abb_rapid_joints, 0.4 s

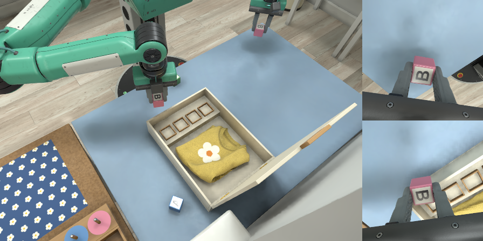R joints 81 60 -75 124 -89 98 88, 470 -265 875, -1 1 -100, 41 91 0, 31. L joints 104 55 -101 135 96 -85 30, 406 211 877, 0 0 -100, -75 -66 0, 31. Torso joints 500. Camera 882 -466 1474, -43 30 -85, 56 83 1
T_ROB_R: MoveAbsJ [81.1,59.6,-75.3,123.7,-89.4,98.2,87.8], vmax, fine, tool0;
T_ROB_R: g_MoveTo 31.1;
T_ROB_L: MoveAbsJ [104.5,55.3,-101.1,134.6,96.0,-84.8,29.9], vmax, fine, tool0;
T_ROB_L: g_MoveTo 31.1;
Set_torso [499.9];

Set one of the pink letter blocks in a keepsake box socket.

T_ROB_R: MoveAbsJ [81.1,57.4,-75.1,121.2,-90.1,98.6,102.9], vmax, fine, tool0;
T_ROB_R: g_MoveTo 26.2;
T_ROB_L: MoveAbsJ [103.6,49.9,-99.9,131.1,96.3,-84.4,25.3], vmax, fine, tool0;
T_ROB_L: g_MoveTo 26.2;
